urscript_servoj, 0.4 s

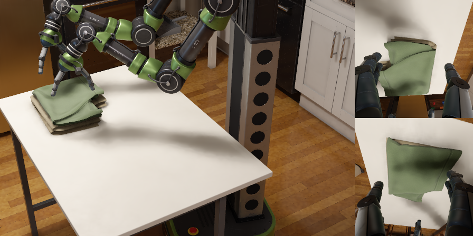R joints 7 25 93 -148 87 -31, 644 -216 174, -4 14 -99, -83 -55 -5, 126, tips 0 -75 146, 12 74 147, -12 74 146. L joints -30 23 97 -26 -85 -145, 593 -9 173, 4 1 -100, 98 19 4, 126, tips 0 75 146, 12 -74 146, -12 -74 146. Torso joints 649. Base. Camera 641 1885 1287, -19 -81 -56, -97 24 0
servoj([0.1278, 0.4384, 1.6160, -2.5895, 1.5143, -0.5370]) # right
rq_move(0) # right
set_thumb([0.000, -0.075, 0.146]) # right
set_index([0.012, 0.074, 0.147]) # right
set_middle([-0.012, 0.074, 0.146]) # right
servoj([-0.5165, 0.3931, 1.6898, -0.4581, -1.4832, -2.5324]) # left
rq_move(0) # left
set_thumb([0.000, 0.075, 0.146]) # left
set_index([0.012, -0.074, 0.146]) # left
set_middle([-0.012, -0.074, 0.146]) # left
set_torso([0.649])
set_base([0.000, 0.000, 0.0000])

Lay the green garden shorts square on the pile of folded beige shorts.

servoj([0.1861, 0.2791, 1.9130, -2.5197, 1.6180, -0.5318]) # right
set_index([0.012, 0.074, 0.146]) # right
servoj([-0.5964, 0.2431, 1.9668, -0.5853, -1.6117, -2.4915]) # left
set_thumb([0.000, 0.076, 0.145]) # left
